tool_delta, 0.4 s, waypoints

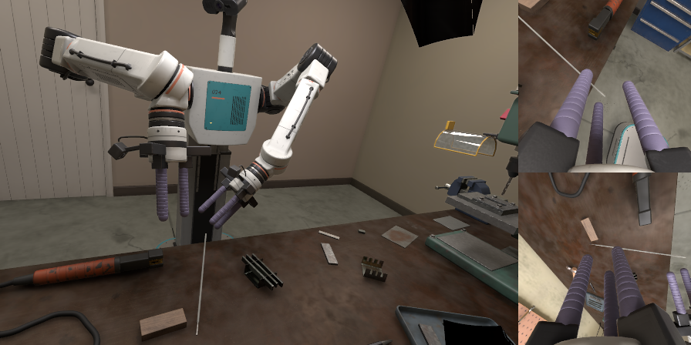R -129 268 446, 16 93 -33, -77 33 55, 36. L -71 375 621, -61 64 -47, -78 -38 49, 55. Camera 432, 5 35 94, 99 -14 0

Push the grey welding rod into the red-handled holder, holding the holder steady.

R470461603482473528500 L500500500
